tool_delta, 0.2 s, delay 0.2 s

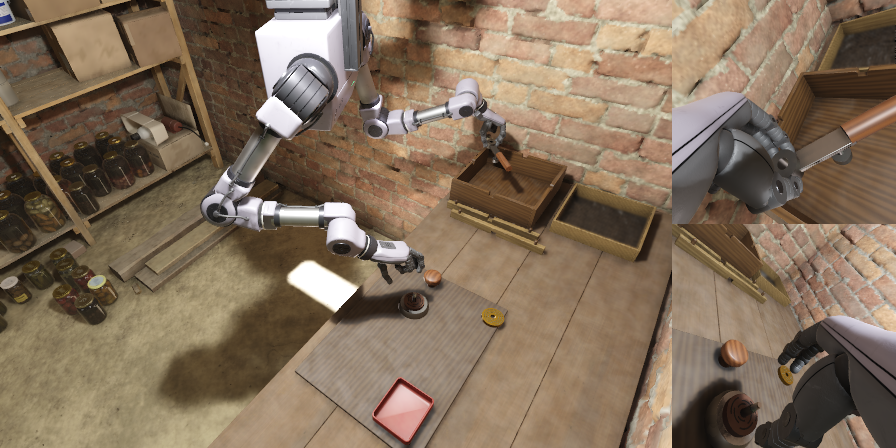R 119 842 730, 32 94 -15, 93 -27 26, 68, tips 15 5 125, 24 89 126, 5 88 125, -11 40 66, -27 37 60. L 501 795 1284, 1 100 -6, -99 0 -15, 22, tips 16 -28 124, 22 -66 125, 5 -66 124, -12 -43 56, -28 -40 51. Base. Camera 982, -5 66 75, 100 8 0

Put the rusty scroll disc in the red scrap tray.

R495507529516513500489t500506500i500494500m500493500r500500499l500500501 L500500500500500500485t503472489i499515495m500514495r500500500l500500500 B500500500
